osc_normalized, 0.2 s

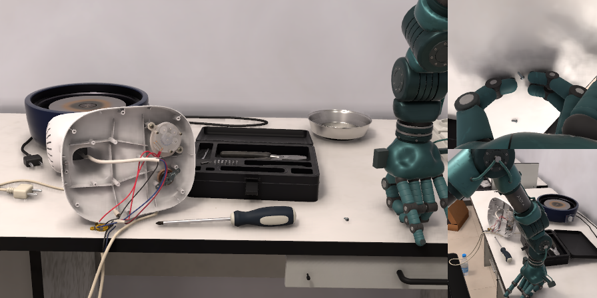R 547 77 1, 0 0 -100, -95 -31 0, 14, tips 0 -17 128, 35 103 128, 12 15 130, -12 15 130, -35 102 129. Camera -571 403 510, 94 -1 -33, 0 -100 2

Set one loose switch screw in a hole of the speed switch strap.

[0.000, 0.000, 0.000, 0.000, 0.000, 0.000, 0.85, 0.000, 0.017, -0.003, 0.000, -0.007, 0.007, 0.000, -0.018, -0.002, 0.000, -0.021, -0.003, 0.000, 0.000, 0.000]
